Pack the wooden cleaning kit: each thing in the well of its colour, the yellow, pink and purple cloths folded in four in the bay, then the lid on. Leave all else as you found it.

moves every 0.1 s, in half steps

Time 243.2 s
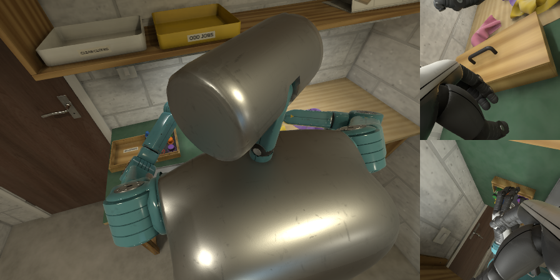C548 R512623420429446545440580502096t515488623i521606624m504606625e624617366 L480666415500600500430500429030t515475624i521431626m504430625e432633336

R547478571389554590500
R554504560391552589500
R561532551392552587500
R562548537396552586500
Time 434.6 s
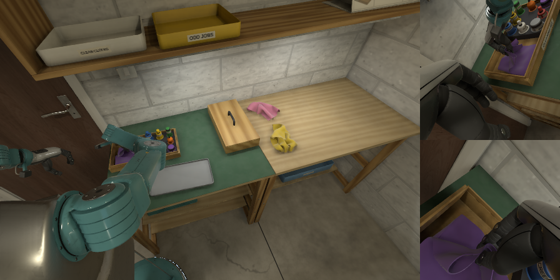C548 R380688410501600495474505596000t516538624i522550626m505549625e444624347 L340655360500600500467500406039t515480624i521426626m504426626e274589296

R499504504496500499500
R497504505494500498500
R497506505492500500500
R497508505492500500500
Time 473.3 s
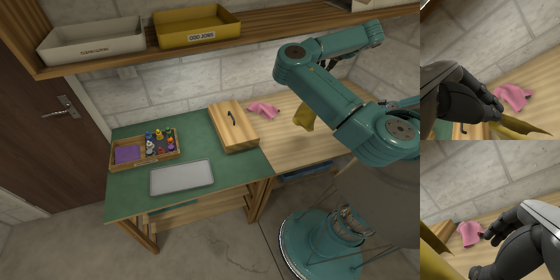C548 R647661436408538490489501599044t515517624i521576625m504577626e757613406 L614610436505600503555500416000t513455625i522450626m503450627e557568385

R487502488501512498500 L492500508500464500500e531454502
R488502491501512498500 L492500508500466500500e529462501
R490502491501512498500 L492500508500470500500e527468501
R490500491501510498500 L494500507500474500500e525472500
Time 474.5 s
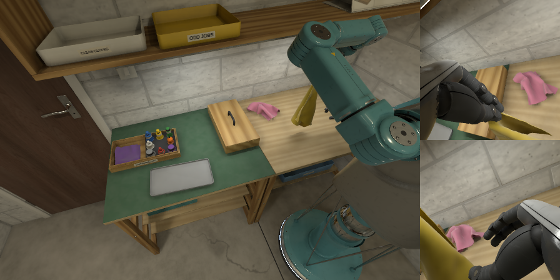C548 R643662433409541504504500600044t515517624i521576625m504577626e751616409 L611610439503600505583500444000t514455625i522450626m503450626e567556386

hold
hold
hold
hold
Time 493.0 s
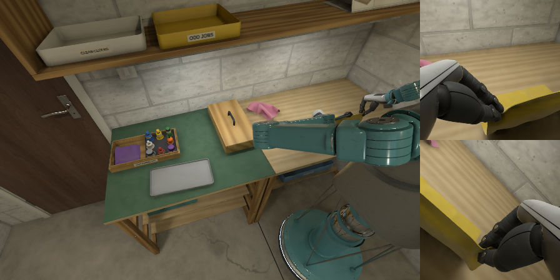C548 R688667437500600500473500596000t514541624i522549625m505549625e762589409 L635667422564574518527500404000t513455625i522451625m503449627e543621364

R499512512 L496512514
R497518518 L495518519e503498505
R496524524 L494522523e505498505
R495526526 L493526527e507502504
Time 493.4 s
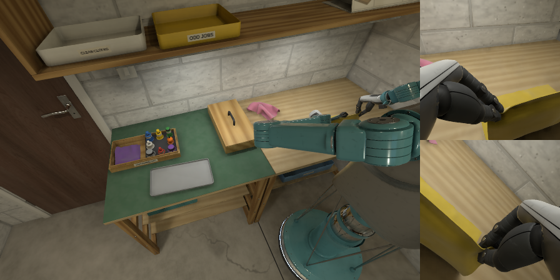C548 R687672442500600500473500596000t514541624i522549625m505549625e759590411 L634671427564574518527500404000t513455625i522451625m503449627e544621365

R495526526 L493526527e507506504
R495526526 L493526527e507506504
R495526526499498502500 L493526525e509506505
R495526526 L493526525e509506505
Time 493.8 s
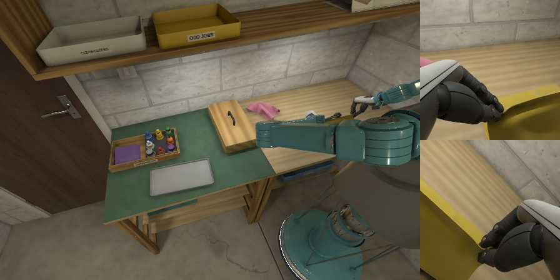C548 R686677447500600500472500596000t514541624i522549625m505549625e756592413 L632677432564574518527500404000t513455625i522451625m503449627e546622366

R496524524500500500500 L493526525e511508505
R496522524 L493524525e511506505
R496520524 L494520523e511504505
R496520524 L494518523e509504506
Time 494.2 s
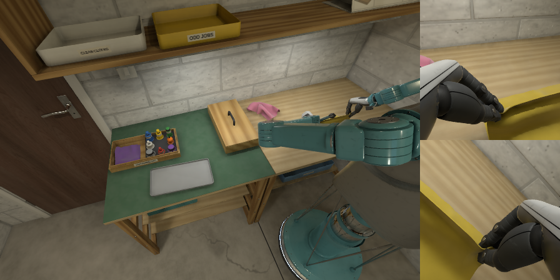C548 R684682452500600500472500596000t514541624i522549625m505549625e752594415 L631682437564574518527500404000t513455625i522451625m503449627e549624367

R496520524 L494518523e511506507
R496520524 L494520523e511506507
R496518522 L494520521e511504505
R496520522 L494520521
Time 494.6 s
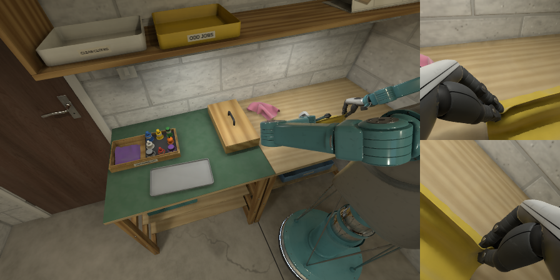C548 R683687457500600500472500596000t514541624i522549625m505549625e749596417 L630686442564574518527500404000t513455625i522451625m503449627e551625369

R496520522 L494518521
R497520518 L495518517
R496516514 L496516514
R499514512 L497514512
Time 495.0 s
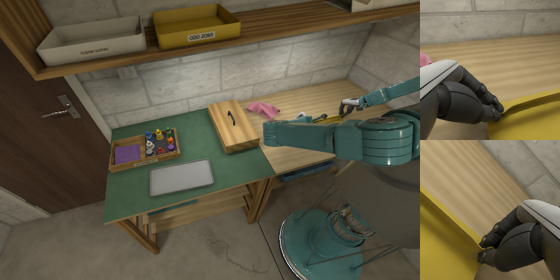C548 R682690461500600500472500596000t514541624i522549625m505549625e746599419 L629690446564574518527500404000t513455625i522451625m503449627e554626370

R499516512 L497514512
R499516512 L497516512
R499516510 L497516510
R498510508 L498510508
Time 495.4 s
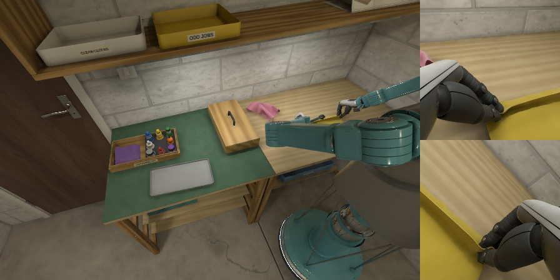C548 R682694463500600500472500596000t514541624i522549625m505549625e744601419 L629693448564574518527500404000t513455625i522451625m503449627e556628371

R499506504 L497506505
hold
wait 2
Rt504521491i497486494m500495497 Lt505478491i497515493m502509494
R499500502t503508496i498498498m500503499 Lt504493497i499503498m501499497
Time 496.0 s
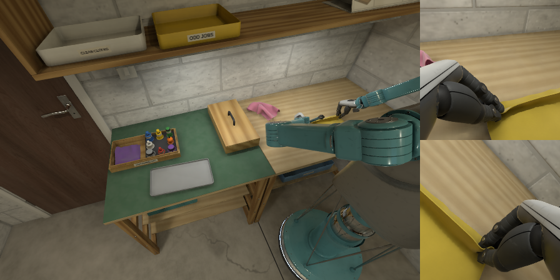C548 R682694463500600500472500596000t514541624i524549625m505549625e743601420 L628694449564574518527500404000t514455625i524451625m504448627e557628371

Rt501493499i498511500m499513500 Lt502509499i499489500m501490498
Rt501487500i498517501m500513500 Lt501515499i498487500m500487498
Rt501485501i499517500m500515501 Lt502520500i499483500m500488499
Rt500490501i499509500m500507501 Lt501514500i498489500m500493500
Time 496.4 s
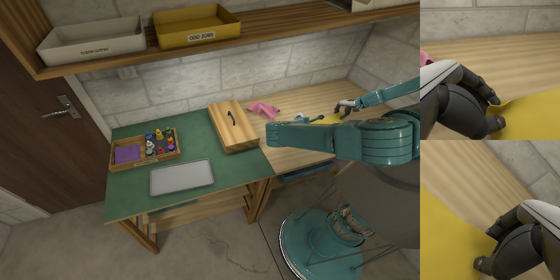C548 R682694464500600500472500596021t515529624i521566626m504565625e743601420 L628694449564574518528500404020t515470624i522436625m504435625e557628371

Rt500497501i499502500m500503501 Lt500506500i499496500m500498500
Ri500499500 Lt500500501
Rt500501500m500499500 L499498502m500501500
R499498502 Lt500499500
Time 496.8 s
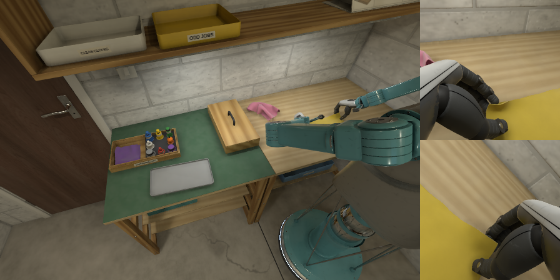C548 R682694464500600500472500596023t515528625i521566626m504566625e743601420 L628694449564574518528500404023t515472625i521434625m504434625e557628371

L499498502
R499498502 L499498502
R499496502 L499498502
R499496502 L499498502
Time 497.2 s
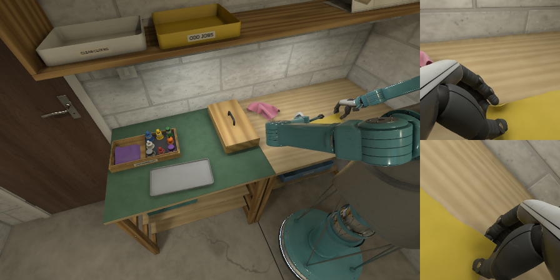C548 R682694464500600500472500596022t515528624i521566625m504565625e743601420 L628693449564574518527500404023t515472624i521434625m504435625e557628371

R499496502t500494500i500505500m500505500 L497496503t500506500i500494500m500494500
R499492502i500506500m500506500 L497492503
R499488504i500505500 L495488503499502502500
R499482504 L492484500
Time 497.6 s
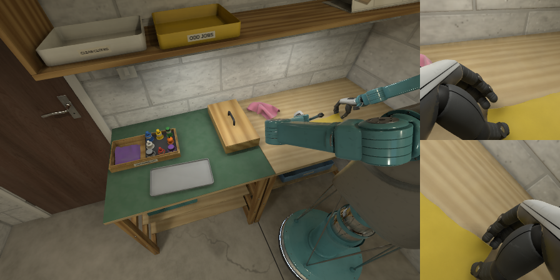C548 R682692465500600500472500596034t515523624i521571625m504571625e743600420 L627691450564575518527500404034t515478624i521429625m504429625e556626372

R499480504 L489480501499500504500
R498482501e499484504 L491478502
R492484498500506500500t500495500i500504500m500505500 L488476497500504506500t500502500i500498500m500498500e485468510
R486488492500516500500t500490500i500510500m500510500 L482470491502510515500e477450517
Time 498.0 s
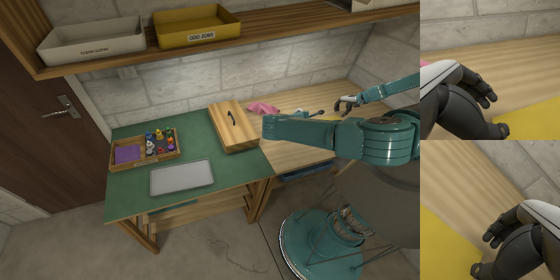C548 R680688465500600500476500597038t515521624i521573626m504574625e743597420 L625686449561578517525501403036t515479624i521428625m504428625e553621373

R479492486500522500500t500485500i500515500m500515500 L476464487501516521500e473438518
R476494483500524500500t500482500i500517500m500517500 L476462483500518523500e473434516
R472494482500526500500t500483500i500516500m500516500 L476462481500520523500
R472496480501526498500 L476462481500520523500
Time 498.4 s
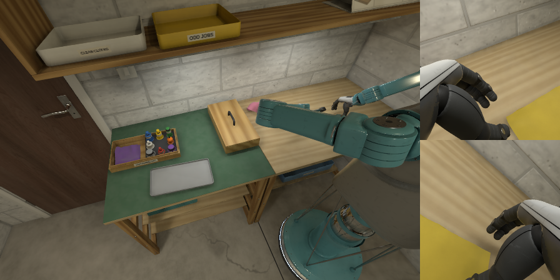C548 R675686461500600500494500600078t515500625i521594626m504594626e739599422 L619679445549587510511505401038t515480624i521426625m504427625e547608376

R472496482502524499500 L474462481500520523500
R474496483500524500500 L476462481500520523500
R472496482500526500500 L476464481500520523500
R472496482500526500500 L476464481500518523500
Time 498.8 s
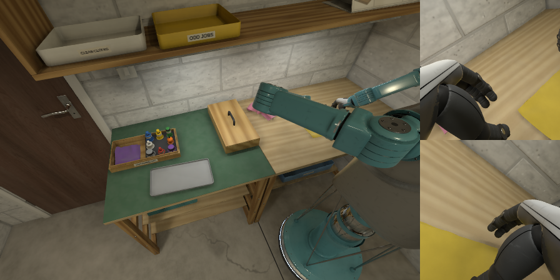C548 R669685457500600501513499599085t515497625i521596626m504596626e731602424 L613671441534594505496506400038t515480624i521426625m504427625e544593377

R472496482500526500500e458510510 L476464481500518523500e500424506
R474496483500524500500e456508509 L476464481500520525500e501426502
R474494483501524498500 L476462481500520525500e497440495
R472496480501526498500 L474464481500518523500e491448487
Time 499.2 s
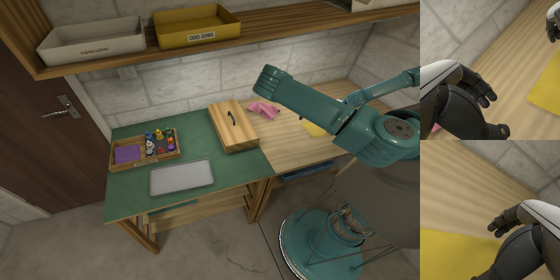C548 R663685453500600501532499595085t515497625i521596626m504596626e722605426 L607663437517598501481505402038t515480624i521426625m504427625e543579377

R472496480500526500500 L474464481500518523500e495454488
R472496482502524501500 L477464479500520523500e493456486
R477496486500520500500 L482470483499516520500e495468488
R484496490500514500500 L487480488498510514500e496482493
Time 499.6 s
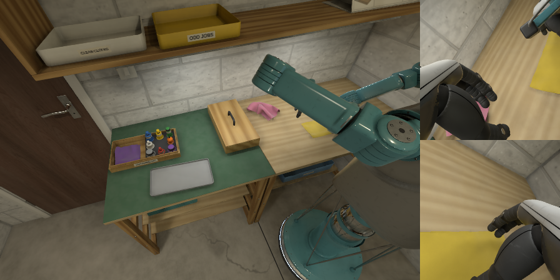C548 R658683449500600501547499588085t515497625i521596626m504596626e714607426 L602656433502600500468501405038t515480624i521426625m504427625e541571374

R493500496500508500500 L493490494500506506500e497492495
R498502499 Le499498498
R500500500
hold
hold
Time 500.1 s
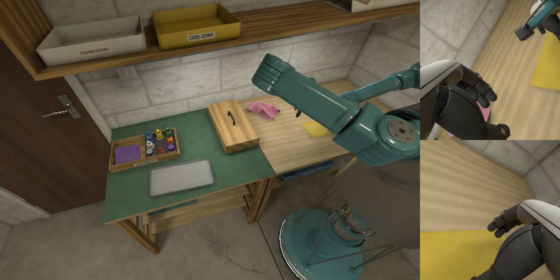C548 R657684449500600501549499587085t515497625i521596626m504596626e712608426 L601655432501600500467501406038t515480624i521426625m504427625e541570373

R500506500
R499512502
R499520502
R499524504
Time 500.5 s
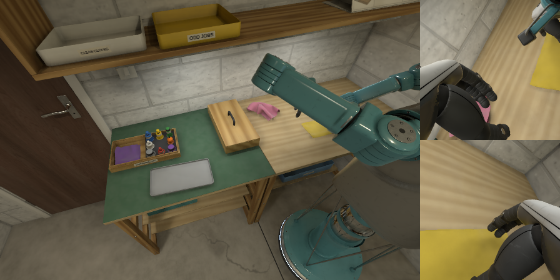C548 R657687449500600501549499587085t515497625i521596626m504596626e712609425 L601655432501600500467501406038t515480624i521426625m504427625e541570373

R497528503
R498528501
R499528502501498498500
R499526504
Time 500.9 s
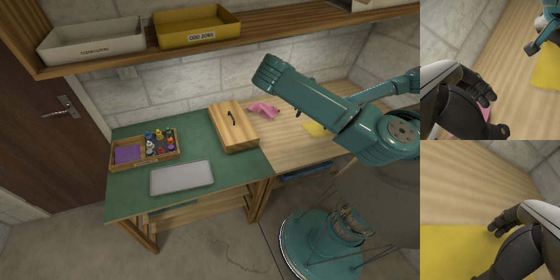C548 R657693450501600501548499588085t515497625i521596626m504596626e710613424 L601655432501600500467501406038t515480624i521426625m504427625e541570373

R499520502
R499510502
R499504502
hold
hold
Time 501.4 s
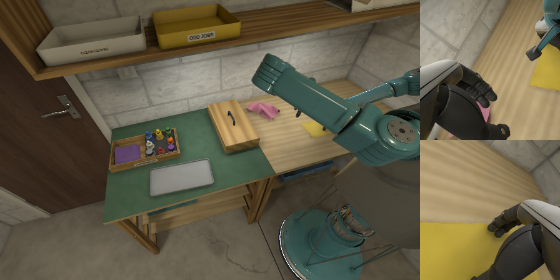C548 R657695450501600501548498588085t515497625i521596626m504596626e709614423 L601655432501600500467501406038t515480624i521426625m504427625e541570373

hold
R500502500
hold
R500504500
hold
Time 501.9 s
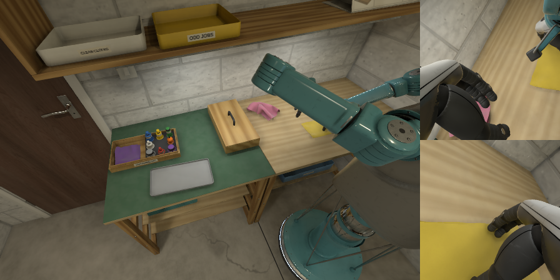C548 R657696450501600501548498588085t515497625i521596626m504596626e709615423 L601655432501600500467501406038t515480624i521426625m504427625e541570373

R501504498
hold
R504504499500494500500
R509504496500486500500
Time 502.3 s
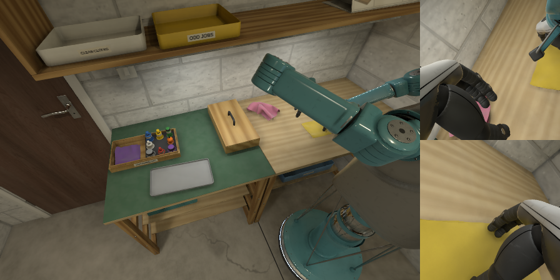C548 R657696450501600501545498589085t515497625i521596626m504596625e710615423 L601655432501600500467501406038t515480624i521426625m504427625e541570373

R516502494500478500500
R520502493500472500500
R522504494500470500500
R522504494500468500500t500501500
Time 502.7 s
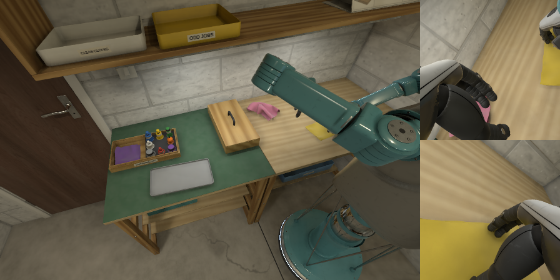C548 R661696449500600502527498596085t516497625i521596626m504596625e717613424 L601655432501600500467501406038t515480624i521426625m504427625e541570373

R522502494500468500500
R522502494500468500500
R522504494500468500500
R523504492500468500500t499500500
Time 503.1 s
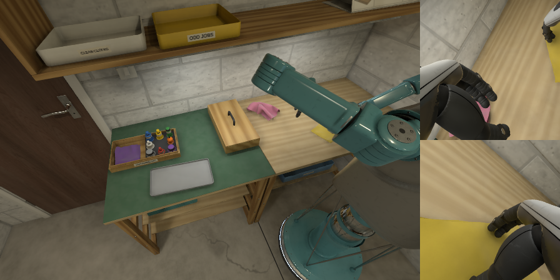C548 R665696448500600502503498600084t516498625i521597626m504596625e726610423 L601655432501600500467501406038t515480624i521426625m504427625e541570373

R525504492500470500500
R525504492500470500500
R522504494498468499500t498500500m500500499
R522504494498468499500
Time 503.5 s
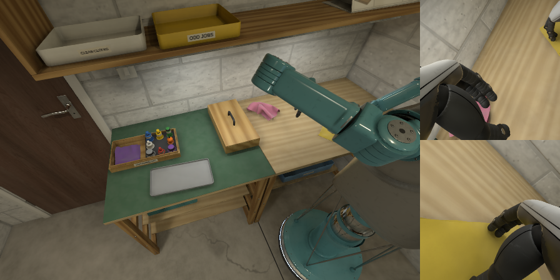C548 R670696446500600501480499598085t516497624i521597626m504597625e734607422 L601655432501600500467501406038t515480624i521426625m504427625e541570373

R524504494500468500500
R523504492500468500500t498500499
R523504492500468500500m500500501
R523504492500468500500i500499500
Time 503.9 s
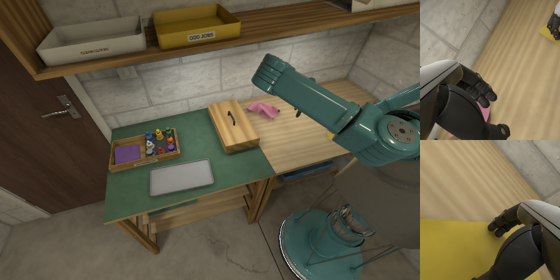C548 R674696445499600501458498591085t515497624i521597626m504597625e742604419 L601655432501600500467501406038t515480624i521426625m504427625e541570373

R523502492500468500500t499500500
R523504492500468500500m500499500
R522504494500468500500m500498500
R522504494498470499500
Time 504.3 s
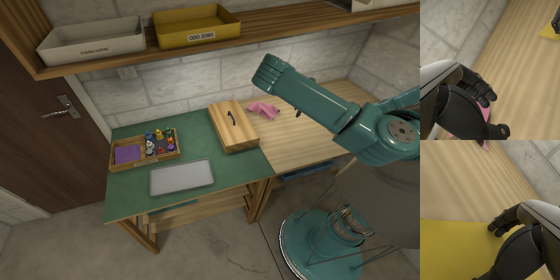C548 R679696443499600501438498579084t514497624i521596625m504597625e748601417 L601655432501600500467501406038t515480624i521426625m504427625e541570373

R524504494498470499500
R525504492500468500500t500500501
R523504492500468500500
R523504492498468499500m500498501
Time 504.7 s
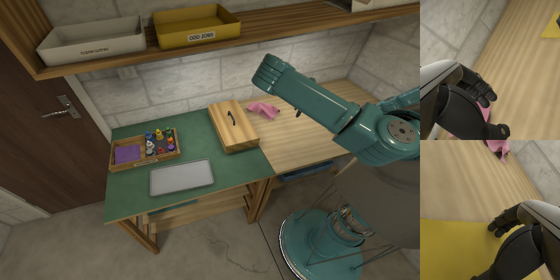C548 R683696442498600501422498562084t515498625i521596625m504596625e752597415 L601655432501600500467501406038t515480624i521426625m504427625e541570373

R521504491500470500500
R522504489500472500500t500499500
R521504485500482500500m500499500
R519504482t500503500i500497500
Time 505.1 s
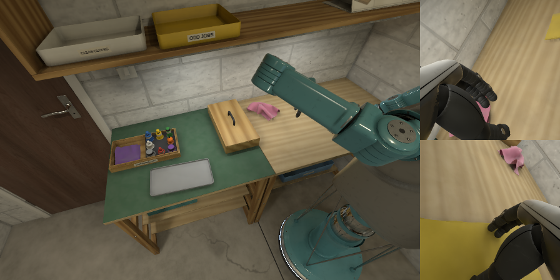C548 R687696439498600501413498549083t515498625i521596626m504596626e754594414 L601655432501600500467501406038t515480624i521426625m504427625e541570373

R518504480t500508501i500494501m500497500
R518504480t501509501i500493501
R516504479t501505501i500496501m500497500
R514504477t502500500i500499500
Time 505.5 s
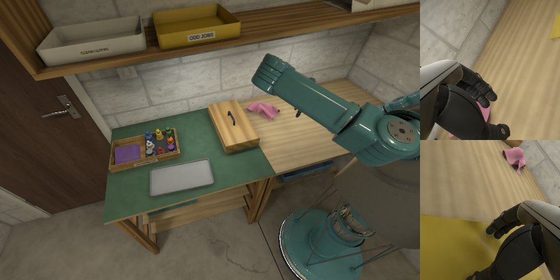C548 R690696435499600501413499549070t513507626i521590627m504593626e758594411 L601655432501600500467501406038t515480624i521426625m504427625e541570373

R514504477t502496499i500501499
R514504477t502495499i500502499
R512504485
R509502490i500501500m500499500
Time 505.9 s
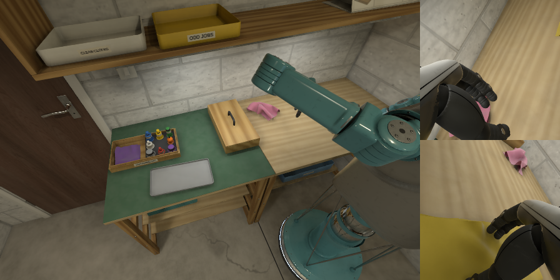C548 R693696431498600501413498549074t515503625i521591626m504593626e761595408 L601655432501600500467501406038t515480624i521426625m504427625e541570373

hold
hold
R500504500t500498500
hold
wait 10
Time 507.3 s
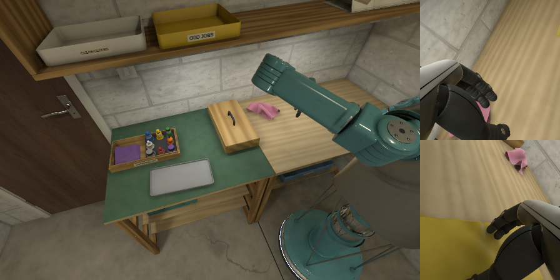C548 R693696431498600500413498549075t515502625i521592626m504592626e762595408 L601655432501600500467501406038t515480624i521426625m504427625e541570373

R502496499500504500500t501501500i500499500
R503490497501510502500t501508500i500494500m500497500
R503484497503516505500t501517500i500489500m500494499e527510470
R503478495505522505500t501523499i500485500m500491499e531516461
